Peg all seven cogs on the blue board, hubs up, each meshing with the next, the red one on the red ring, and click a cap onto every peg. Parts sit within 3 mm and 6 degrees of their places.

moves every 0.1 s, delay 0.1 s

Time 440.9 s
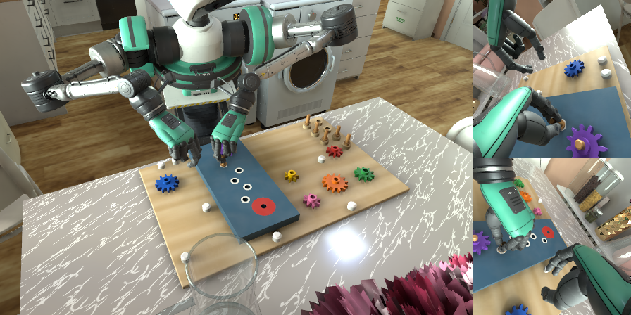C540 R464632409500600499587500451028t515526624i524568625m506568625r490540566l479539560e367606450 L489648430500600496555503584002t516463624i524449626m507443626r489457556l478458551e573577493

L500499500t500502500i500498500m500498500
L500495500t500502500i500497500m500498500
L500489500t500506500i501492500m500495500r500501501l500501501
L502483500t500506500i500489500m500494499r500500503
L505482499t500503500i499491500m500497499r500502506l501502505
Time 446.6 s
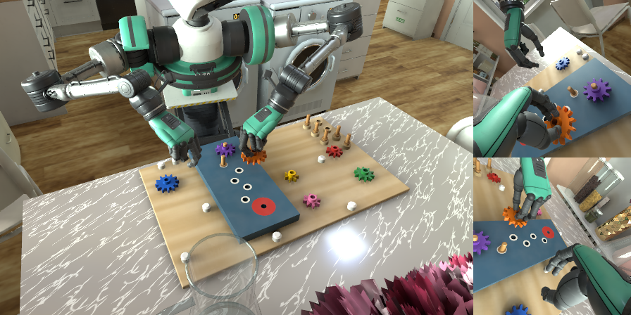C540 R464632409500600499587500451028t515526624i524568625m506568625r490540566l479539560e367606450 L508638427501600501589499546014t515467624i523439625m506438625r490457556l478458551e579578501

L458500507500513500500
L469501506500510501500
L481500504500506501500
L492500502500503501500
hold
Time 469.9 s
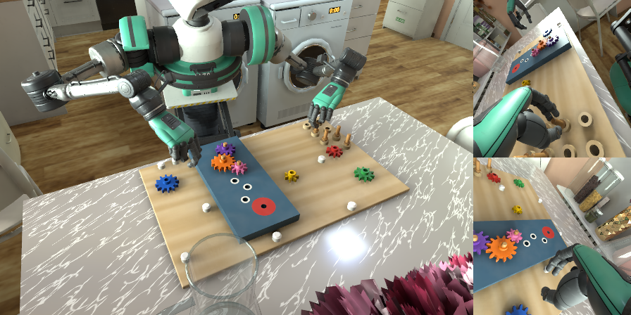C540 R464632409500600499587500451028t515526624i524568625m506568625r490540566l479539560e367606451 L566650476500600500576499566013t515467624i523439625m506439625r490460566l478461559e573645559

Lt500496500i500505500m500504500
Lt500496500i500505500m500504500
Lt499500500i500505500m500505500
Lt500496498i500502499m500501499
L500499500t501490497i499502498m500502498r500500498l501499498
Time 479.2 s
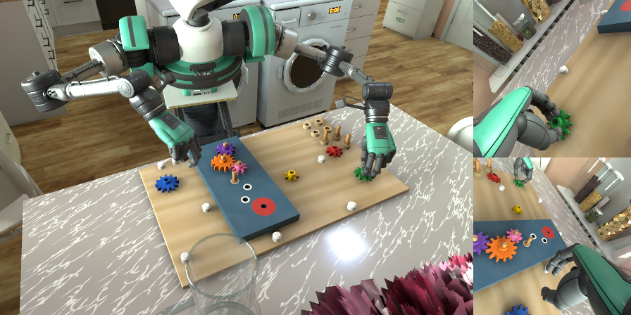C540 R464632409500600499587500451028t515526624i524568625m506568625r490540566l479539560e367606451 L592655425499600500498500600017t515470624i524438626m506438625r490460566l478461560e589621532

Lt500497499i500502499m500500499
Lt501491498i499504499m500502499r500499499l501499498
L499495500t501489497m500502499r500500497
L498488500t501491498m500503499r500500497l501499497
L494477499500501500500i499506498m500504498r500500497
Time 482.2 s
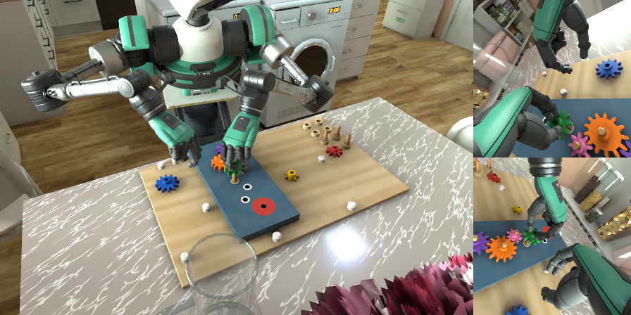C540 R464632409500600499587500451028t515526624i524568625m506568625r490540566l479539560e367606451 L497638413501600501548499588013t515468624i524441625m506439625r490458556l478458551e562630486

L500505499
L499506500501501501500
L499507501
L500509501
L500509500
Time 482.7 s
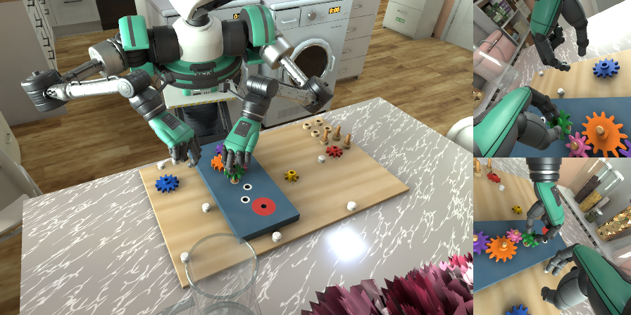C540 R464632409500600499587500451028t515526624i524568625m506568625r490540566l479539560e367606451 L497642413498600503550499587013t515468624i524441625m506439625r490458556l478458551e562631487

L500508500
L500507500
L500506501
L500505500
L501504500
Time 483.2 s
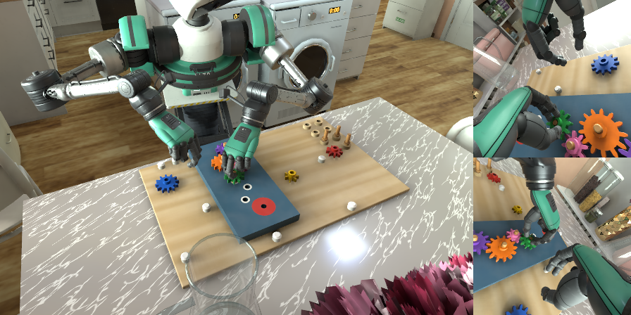C540 R464632409500600499587500451028t515526624i524568625m506568625r490540566l479539560e367606451 L497646413498600503550498587013t515468624i524441625m506439625r490458556l478458551e563633489

hold
L500501501
hold
hold
L500502500t501491498i499505499m500504499r500499500
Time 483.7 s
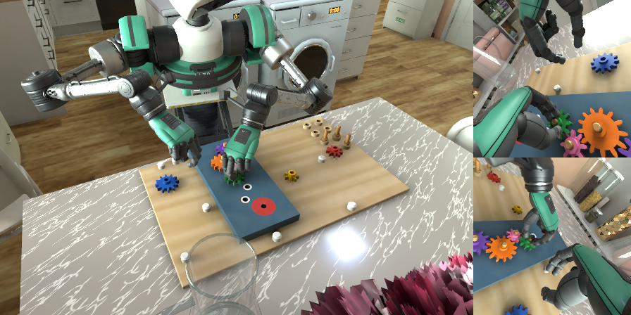C540 R464632409500600499587500451028t515526624i524568625m506568625r490540566l479539560e367606451 L497647413498600503550499587013t515468624i524441625m506439625r490458556l478458551e563634489

L500504500t500497499i499502499m500501499
L500504500t500501500i500499500m500499500r500501500
Lt500501500m500499500r500501500
L500499500t500501500i500498500m500498500
L500497501t500502500i500497500m500497500
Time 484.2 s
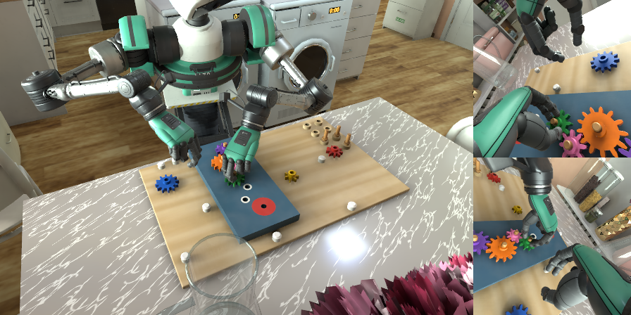C540 R464632409500600499587500451028t515526624i524568625m506568625r490540566l479539560e367606451 L497648413498600503550499587016t515470624i524439626m506438625r490459556l478458551e563634490

L500492500t500505500i500493500m500494500r500500501l500501501
L501486501r500502503l500500503
L506478505t500502500r500501505l501502505e507489498
L514473510t500496501i499503500m500502501r500501509l501502507
L527478518t500497500i499503499m500501500r500500506
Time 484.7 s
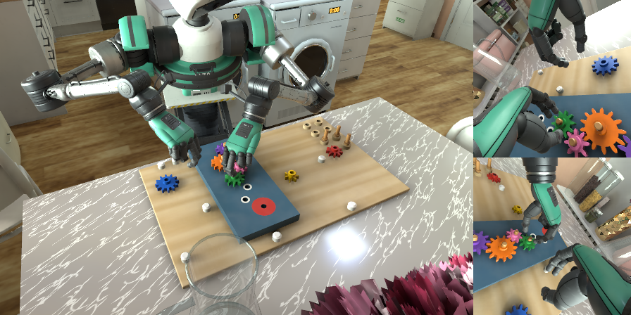C540 R464633409500600499587500451028t515526624i524568625m506568625r490540566l479539560e367606451 L499641414498600503550499587027t515474624i524432626m506432625r490460561l478460555e564632489

L537487526500499500500t501492498i499505499m500503499r500499502l500500501
L544495532t500499500i500501500m500501500r500499501l500500501
L547498534500500499500t500496499i500502500m500502500r500499500l501500500
L548500534t500492498i500504499m500504499r500500498l501500498
L547500534t500501500i500501500m500501500r500500501l500500501
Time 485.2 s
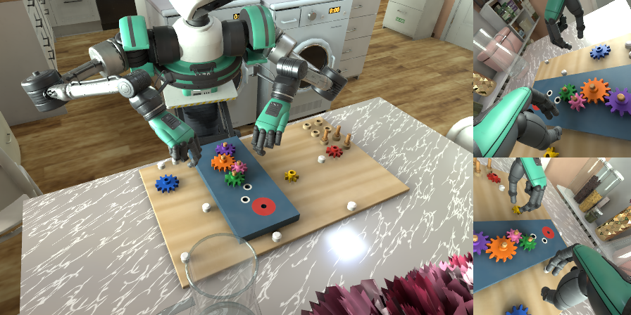C540 R464632409500600499587500451028t515526624i524568625m506568625r490540566l479539560e367606451 L519636429499600501549500587016t515468623i524437625m506435625r490459565l479461559e577629504

L547500534500500500500i500498501
L548500534t500506502
L547501533
L545501532501500499500e514445565
L537500527
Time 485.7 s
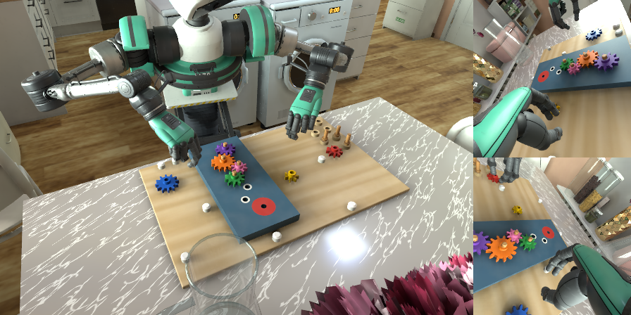C540 R464632409500600499587500451028t515526624i524568625m506568625r490540566l479539560e367606451 L544637446498600501549500587019t515470624i524436626m506436625r490459566l478461560e590619535

L529499522e495409544
L526500519500500499500e487424534
L530502520e483447529
L537508524500499500500
L539514526500499500500
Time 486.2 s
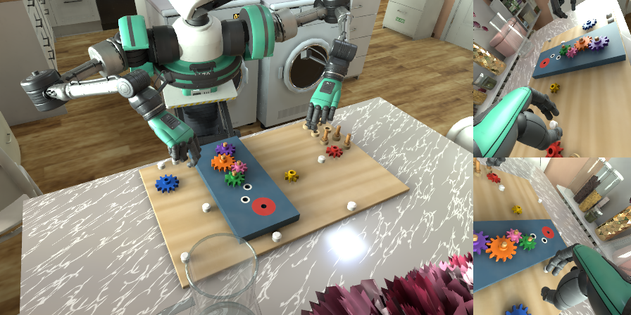C540 R464632409500600499587500451028t515526624i524568625m506568625r490540566l479539560e367606451 L560637457500600501549500587019t515470625i524436626m506436625r490459566l478461560e587581558

L530514522
L518512514
L508507506
L503502502
hold
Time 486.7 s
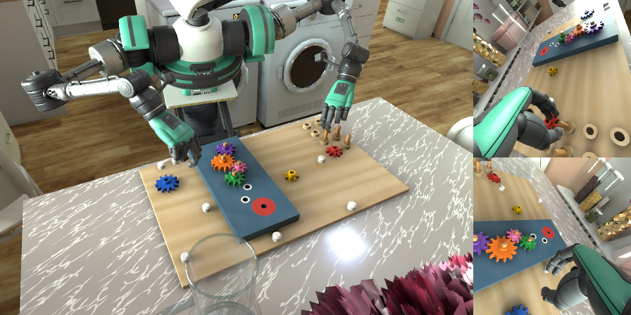C540 R464632409500600499587500451028t515526624i524568625m506568625r490540566l479539560e367606451 L571643465499600500549500587019t515470625i524436626m506436625r490459566l478461560e582576566

hold
L499505500
L499510500
L500513500
L500512500
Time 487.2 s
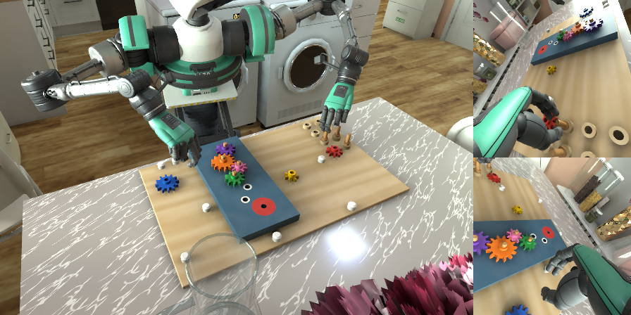C540 R464632409500600499587500451028t515526624i524568625m506568625r490540566l479539560e367606451 L571646465500600501549500587019t515470625i524436626m506436625r490459566l478461560e583576565

L500509500
L500506500t500496500i500504500m500502501
L500504500t500494500i500506500m500504501
Lt500494500i500506500m500505500
L500501500t500495500i500506500m500506500
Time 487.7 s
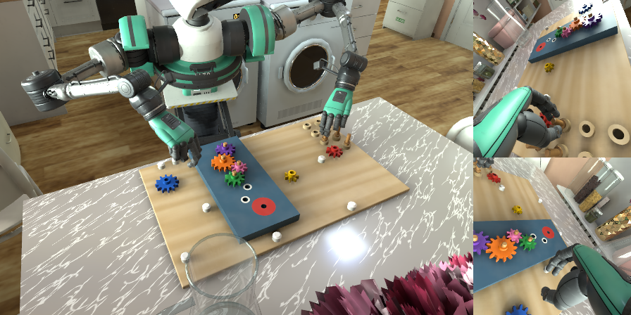C540 R464632409500600499587500451028t515526624i524568625m506568625r490540566l479539560e367606451 L571650465500600500549500587011t515466625i524441626m506439626r490459566l478461560e584577564

Lt500495500i500506500m500506500
Lt500499500i500507500m500506500
Lt500495498i499503498m500502498r500500499l500500499
Lt501489496i499503498m499503497r500500497l500500497
L500499501t501484494i499504497m499504496l501500497
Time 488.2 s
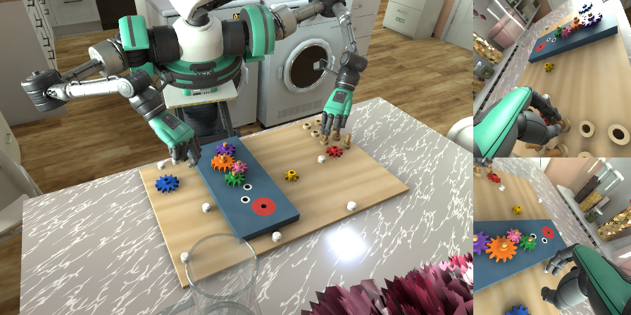C540 R464632409500600499587500451028t515526624i524568625m506568625r490540566l479539560e367606451 L571650465500600500549500587004t515464625i524446626m507444626r490459566l478461559e584577564

L499495501t501486495i499505498m500506497r500500497
L499489500t501488496i498506498m500507497r500500497l501499498
L499482499m500508497l501500498
L498478497500499500500r500500497l500500498
L490483491500498500500l500500498
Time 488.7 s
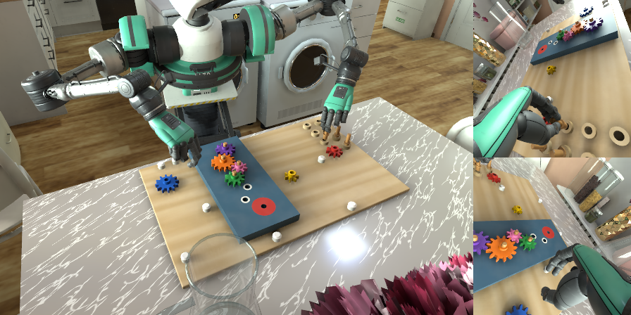C540 R464632409500600499587500451028t515526624i524568625m506568625r490540566l479539560e367606451 L571644465500600500548500587002t515461624i524446625m506443625r490460561l479460555e583576565

L481491484499498500500r500499497l500500498
L471498475499497500500
L465500469500497500500r500499498l500499498e517522471
L468500472500497501500e516530470
L475499479499497501500e513542476
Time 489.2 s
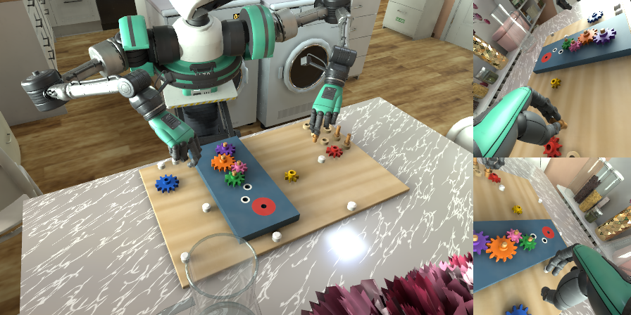C540 R464632409500600499587500451028t515526624i524568625m506568625r490540566l479539560e367606451 L558641454500600501544499590002t515462624i523446625m506443625r490459558l479459552e587581557

L480499483r499499499l500499499e510566479
L482499483498497500500e504580473
L475499477499496500500e496578458
L466501470500496500500
L459499464499496500500
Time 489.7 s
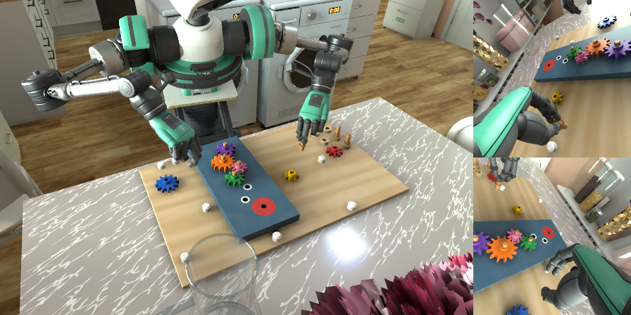C540 R465632409500600499587500451028t515526624i524568625m506568625r490540566l479539560e367606451 L546641443499600499538501592002t515462624i523446625m506443625r490458556l478458551e591614542

L457499464499496499500
L458499465499496499500
L459500465498496500500
L459501465498495500500
L459501465499495500500
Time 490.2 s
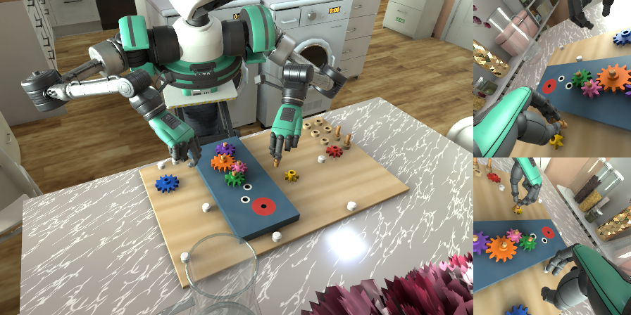C540 R464632409500600499587500451028t515526624i524568625m506568625r490540566l479539560e367606451 L525641424499600498531502595002t515462624i523446625m506443625r490458556l478458551e580631511

L461500466499496500500
L464500469499496500500
L472501476499497500500
L482502484499498500500
L492502492
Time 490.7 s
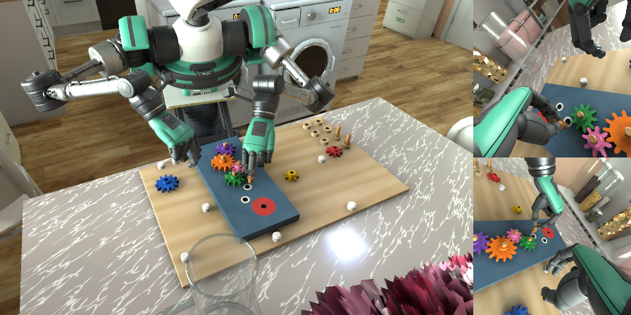C540 R464632409500600499587500451028t515526624i524568625m506568625r490540566l479539560e367606451 L507641408499600497524503597002t515462624i523446625m506443625r490458556l478458551e565633491

L497500498
L500500500
hold
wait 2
L499502501500500498500
L499503501500500497500
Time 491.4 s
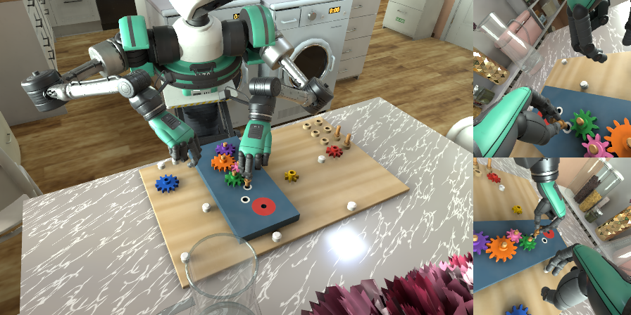C540 R464632409500600499587500451028t515526624i524568625m506568625r490540566l479539560e367606451 L506641407499600497523503597002t515462624i523446625m506443625r490458556l478458551e563633489

L499503500
L499503500
L500503500
L500502501
L500502501
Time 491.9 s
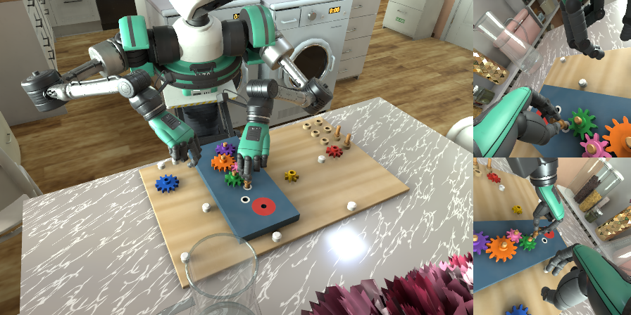C540 R464632409500600499587500451028t515526624i524568625m506568625r490540566l479539560e367606451 L505643407502600497523503597002t515462624i523446625m506443625r490458556l478458551e563633489

L500503500501500500500
L500503500
L500503500
hold
hold
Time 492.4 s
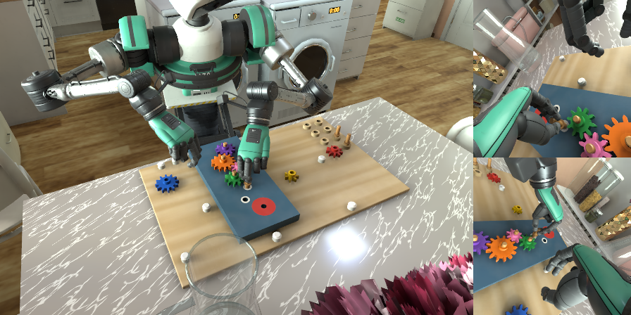C540 R464632409500600499587500451028t515526624i524568625m506568625r490540566l479539560e367606451 L505645407502600497523502597002t515462624i523446625m506443625r490458556l478458551e563634489

hold
L500505501
L500509501t500492497i499504498m500506497r500499499
L500509501t500497499i500501499m500502499r500499500
L500504500t500501500i500499500m500499500r500501500
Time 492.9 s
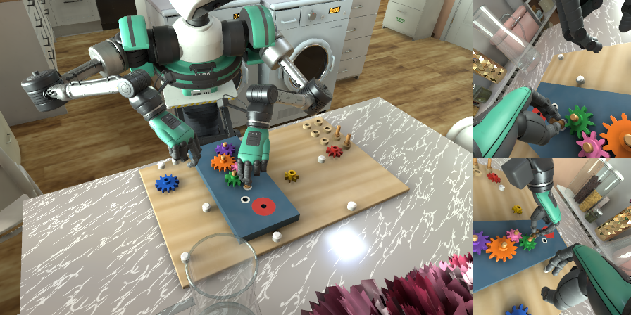C540 R464632409500600499587500451028t515526624i524568625m506568625r490540566l479539560e367606451 L505647407502600498523502597002t515462624i524446625m506443625r490457556l478458551e563635490

Lt500501500i500498500m500499500r500501500
Lt500502500i500498500m500498500
L500495500t500502500i500498500m500498500
L500489500t500505500i500493500m500494500r500500502l500501501
L500483500t500506500i500492500r500501504
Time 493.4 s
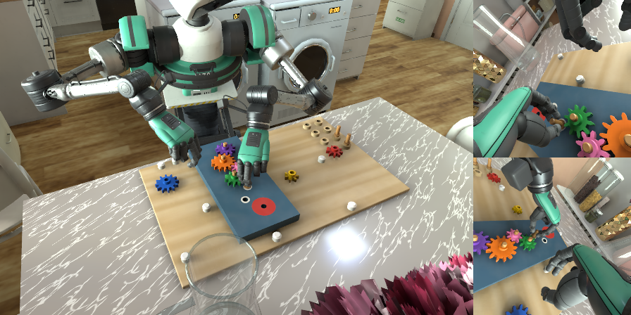C540 R464632409500600499587500451028t515526624i524568625m506568625r490540566l479539560e367606451 L506647407502600498523502597009t515465624i524443625m506439626r490458556l478458551e563635490

R501499500 L500483501t500504500i500494500m500498500r500501503l501502505
R506499501500501500500 L505489505500502500500i500498500r500501506l501501504
R513500503500503500500 L512495510500504500500
R524500505500507500500 L524499519500506500500r500500504l500500502
R535500507500510501500 L533500527500509500500r500500502
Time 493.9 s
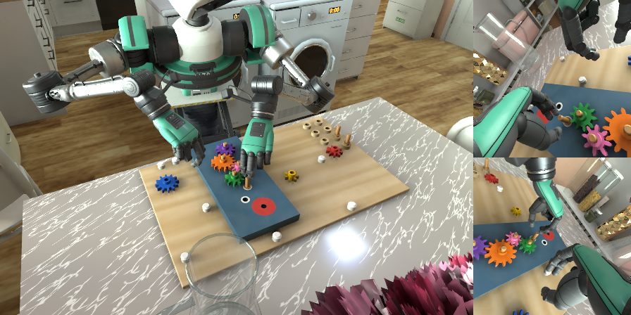C540 R468632410500600499586500448028t515526624i524568625m506568625r490540566l479539560e369606449 L509641410502600497527502596019t515470624i524436625m506436626r490460564l478460556e564633490

R544499509500511501500 L541500533501512500500r500500502l500500502e534495542
R547500510500512500500 L544500535501513500500
R548502510500513500500e544496481 L544499536501513500500l500500502
R548506510500514500500e548496483 L543500537501513501500
R548509509499514500500e551498487 L544500536501513501500l501500501
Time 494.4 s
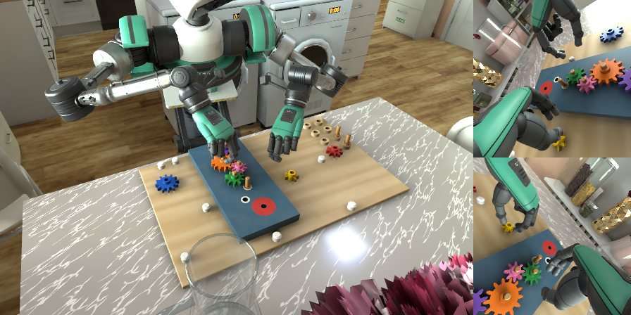C540 R491633414499600500572501431028t515526624i524568625m506568625r490540566l479539560e388606439 L530641427502600497547502588019t515470624i524436625m506436626r490460566l478460559e580631512

R548514509499513500500e552502491 L545500536502513500500
R549517510499513500500e553503495 L545500536502513500500
R547520510499513500500e553505499 L543501536501513500500
R540517508499511500500e545504502 L537501530501511500500l500501500
R532514506499509499500e536503504 L531500525501509500500
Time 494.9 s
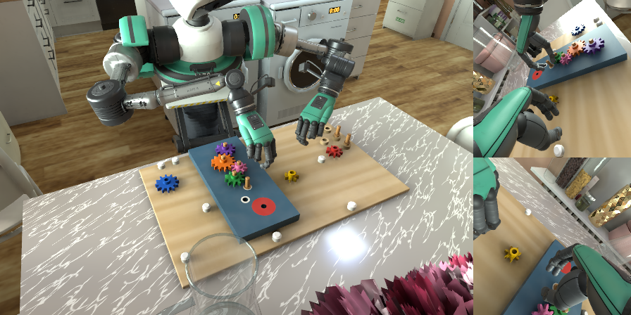C540 R517641419499600500554500416028t515526624i524568625m506568625r490540566l479539560e416606434 L553642446501600498566501575019t515470624i524436625m506436626r490460566l479460560e590617539

R528512505500508499500 L526501522501508500500e500431529
R531511506500508499500 L529501525501509500500e494418523
R535511507499510500500 L539500530501510500500e489436520
R532510507499509500500 L544501534501511500500
R523506505500506500500e526496510 L543501534501512500500
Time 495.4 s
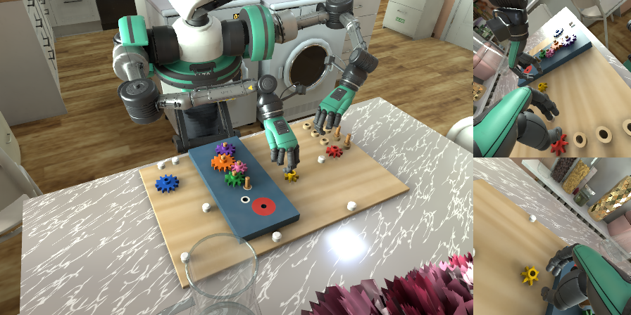C540 R533648422499600499539500408028t515526624i524568625m506568625r490540566l479539560e436608438 L569642460500600499578500562019t515470624i524436625m506436626r490460566l479461560e589585554

R512504502500503500500e513495505 L533501529501510501500
R504500500 L522500519501507500500
L512500511501504500500
hold
hold
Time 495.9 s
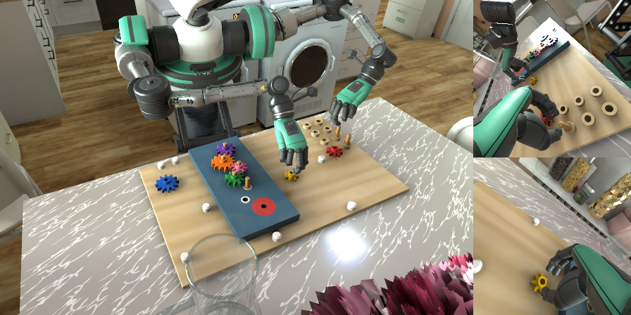C540 R538649423499600500536500407028t515526624i524568625m506568625r490540566l479539560e443606441 L582642470499600499586501552019t515470624i524436625m506436626r490460566l479461560e586579559

hold
R500505500
R500510500
R500513500
R500512500
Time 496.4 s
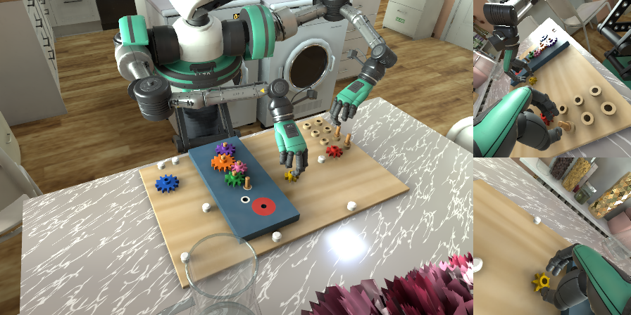C540 R538652423499600500536500407028t515526624i524568625m506568625r490540566l479539560e443607441 L582643470500600500586501552019t515470624i524436625m506436626r490460566l479461560e586579559

R500509500
R500506500t500503500i500497500m500497500
R500504501t500505500i500495500m500495500
R500503501i500495500m500495500
Rt500504500i500495500m500495500
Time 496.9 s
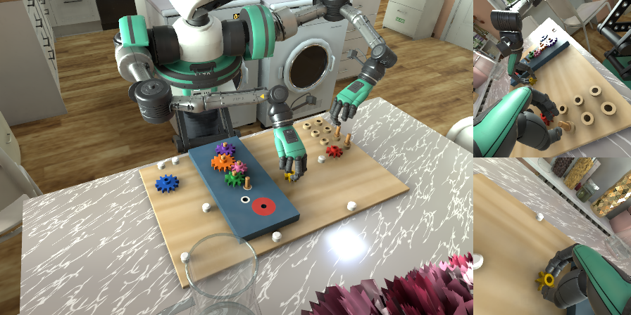C540 R538656423499600500536500407020t515529624i524565625m506564625r490540566l479539560e443610442 L582643470500600500586500552019t515470624i524436625m506436626r490460566l479461560e586579559

Rt500504500i500495500m500495500
Rt500499500i500495500m500501500
Rt500503499i500499499m500499499 L500500500
Rt501509497i499498498m500496498r500500498l500500498
R499499500t501511497i499497498r500500497
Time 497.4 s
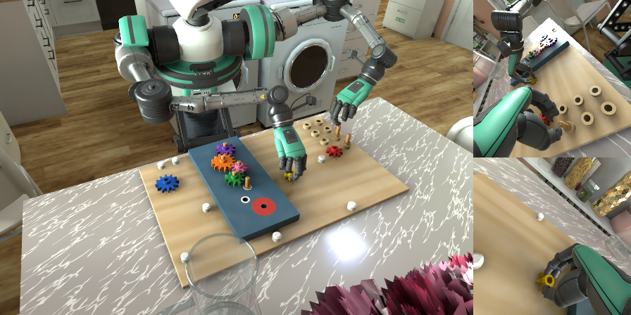C540 R538656423499600500536500407017t515530624i524561625m506562625r490540566l479539560e443610442 L582643470500600500586501552019t515470624i524436625m506436626r490460566l479461560e586579559

R499495499r500500497l501500497
R497490498t501508498r500500497
R490482495r500500497l501500498
R481474492500499499500r500500497l500500498
R470469486e470486487
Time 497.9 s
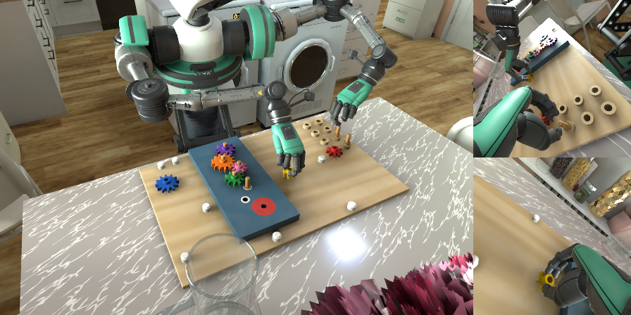C540 R536651421500600499536500407015t515531624i524561625m507562625r490540561l479540556e442608441 L583643470499600500586501552019t515470624i524436625m506436626r490460566l479461560e586579559

R462469482500498500500t501509498m499495498r500500497l500500498e463486487
R458476480500497501500t501510497i499495499l500501498e459490489
R457483480500497501500t501511497m499494498r500501497l500501498e457495492
R459492481501497500500t501512497i499494499l500501498e459499494
R464497483501498500500
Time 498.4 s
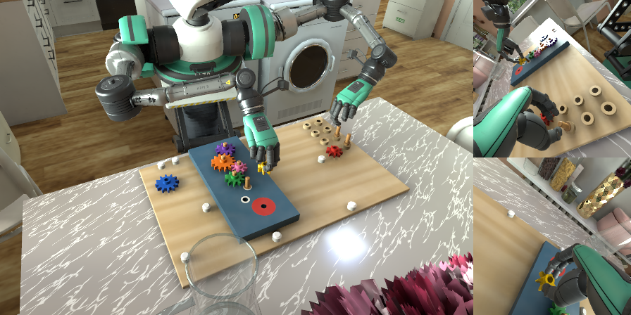C540 R515638412500600499540499408015t515532624i523561625m506562625r490541557l479541552e422603435 L582643470499600500586501552019t515470624i524436625m506436626r490460566l479461560e586579559

R474501487t501509497i499495498r499501499l500501499
R484501492500499501500t500507498i500496498m500496498
R493501497r499502499
Rt500508498i500497499
hold
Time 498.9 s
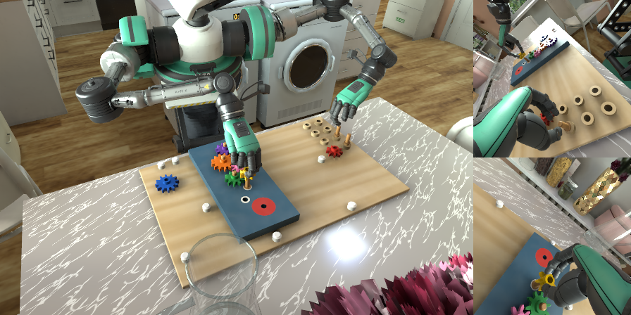C540 R505639407499600499542500409015t515531624i524561625m506561625r490542556l478542551e410604434 L582643470500600500586501552019t515470624i524436625m506436626r490460566l479461560e586579559

hold
R500502500501501500500 L500505500
R501504500501502501500 L500510500
R501506500 L500513500
R501506500 L500512500
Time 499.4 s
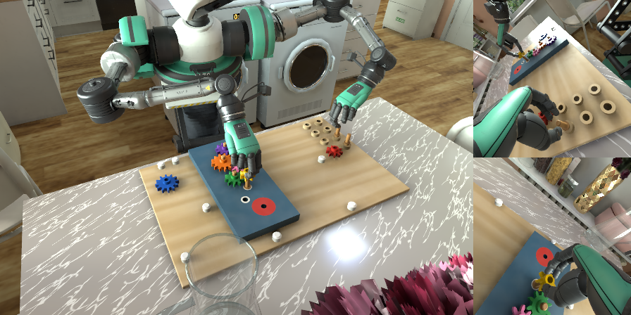C540 R506640407499600500540501408015t515531624i524561625m506562625r490543556l478542551e411604434 L583645470500600500586500552019t515470624i524436625m506436626r490460566l479461560e587580559

R500508500 L499509501
R499509500 L499506501t500498500i500502500m500503499
R499509500 L500504500t500496500i500504500m500506499
R500508500 L500503500i500504500m500505500
R500507500 Lt500496500i500505500m500504500
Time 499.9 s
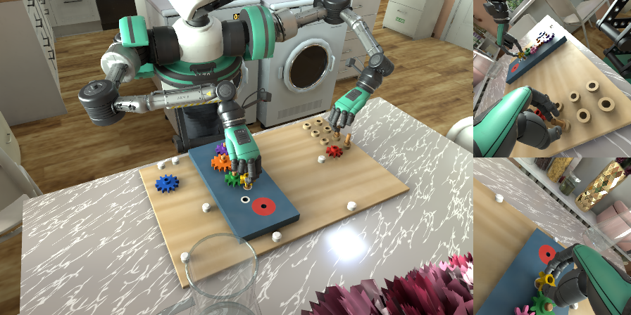C540 R506644407498600500540501408015t515531624i524561625m506562625r490543556l478542551e411606434 L582650470499600500586501552012t515467624i524439625m506441625r490460566l479461560e587582558

R500506501 Lt500496500i500505500m500504500
R500505501 Li500505500m500505500
R500504500 Lt500501500i500505500m500500501
R500503500 Lt500498500i500501500m500501500
Lt501493498i499501499m500503498r500500499l500500499
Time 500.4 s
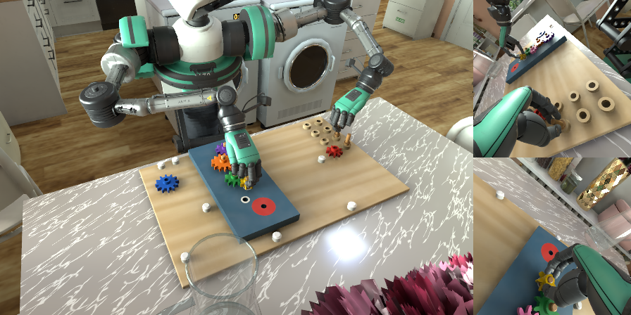C540 R506647407498600500540501408015t515531624i524561625m506562625r490543556l478542551e411608434 L582650470499600500586501552006t515466625i524445626m506444626r490460566l479461560e587582558

Lt501489496i499502498m500505497r500500497l501500497
Lt501490497i499504499
Rt501506499m500497499 L500499500i499505499r500500497l501499497
R500502500t500502500i500499500m500499500 L500494500m499505498r500500497
R500504500t500499500i500501500m500501500 L500486500i499505498r500500497l500500498
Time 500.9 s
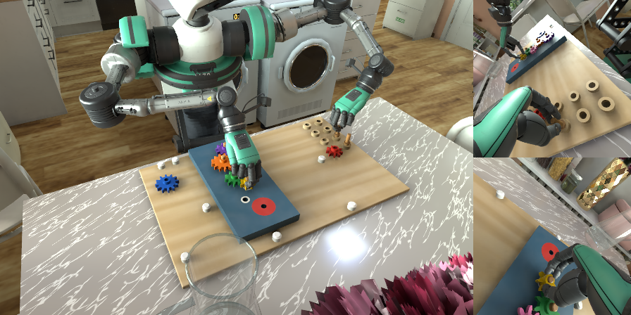C540 R506648407498600500540501408015t515531624i524561625m506562625r490543556l478542551e411608434 L582650470499600500586501552004t516463624i524444626m507445625r490460562l479461556e587582558

R500504500i500501500m500501500 L499475499r500500497l500500498
Rt500498500i500502500m500502500 L495467496
R499500501t500498500i500503500m500503500 L486468487500499500500r500499497l500499498e501498496
R499498500t500496500i500505500m500504500 L478475479500497500500
R500496500i500505500 L476486477500497501500
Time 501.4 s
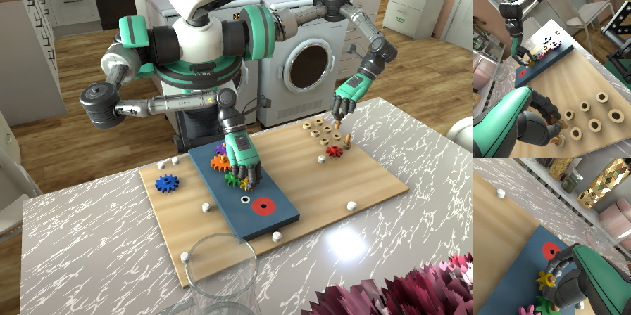C540 R506649407498600500540501408021t515528624i524564625m506565625r490543556l478542551e411609435 L579636467500600500585500553003t516463624i524445625m506446625r490459558l479460553e587580558

R500494500i500503500m500502500r500499504l501498502 L478494479500497501500t500491497m500503499r500499499l500499499
R500493500l501497503 L480499481
R500492500r501497504l500498505 L480499481499497500500e507521484
R499491500r500499505 L480499480499497500500r499499499l500499499e503498486
R498489501m501501500r500499505l501500503 L479499480499497500500
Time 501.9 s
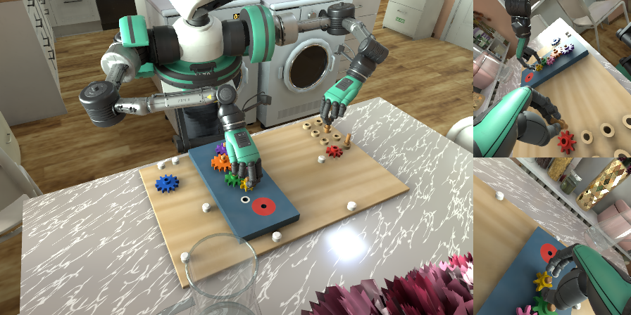C540 R506646407498600500540501408027t514526624i524568625m506568625r490540561l478539555e411608435 L568633456499600500582500557003t515463624i524445625m506445625r490458557l478459552e591590551

R497489501r500501503l501500502 L478499479499497501500t501490497i498506498m500505498r500499499
R496490500500499500500r500500502 L476499477498497501500t501489496i498507497
R485493502500496500500r500500502l500500502 L470500470498496500500t501488496m500506497
R471497504501493499500 L463500464499495500500
R456499506501490499500e449501507 L458499460499495501500
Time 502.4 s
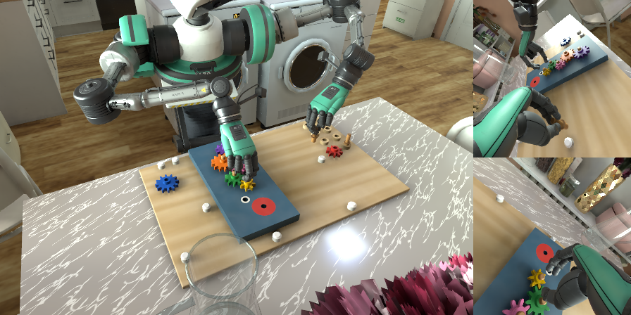C540 R501641408498600500544501410028t514526624i524568625m507568625r490540566l479539559e407606435 L554634443499600500578501562002t515463624i524445625m506446625r490457556l478458551e588575539

R447500507500488500500e441500513 L457499460498495501500
R444502508500487500500e437500520 L458499460498495501500e484486457
R444503509500487500500 L458498460498494501500e486495458
R444508509500486500500 L458500460498494501500e486502457
R444511508500486500500 L458500460498495500500e484504458
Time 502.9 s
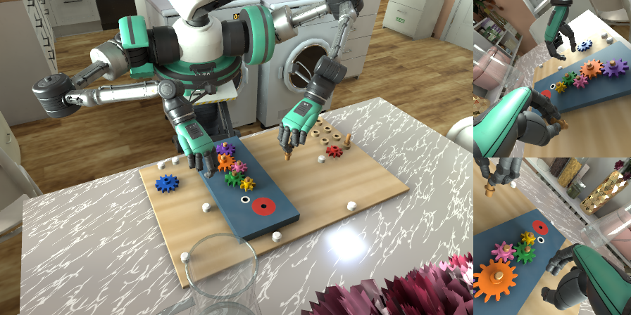C540 R474642412499600499562500422028t514526624i524568625m507568625r490540566l479539559e378606443 L532633422498600499572502569002t515463624i524445625m506446625r490457556l478458551e580565516

R445514508501487500500 L458500460498495500500e481506458
R450514507501489499500 L458499461498494501500e479508460
R464510505500492499500 L462500464498495501500e479511463
R478506503500495500500 L467501468498496500500e485522467
R488503502e495498508 L473506474498497500500e494539472
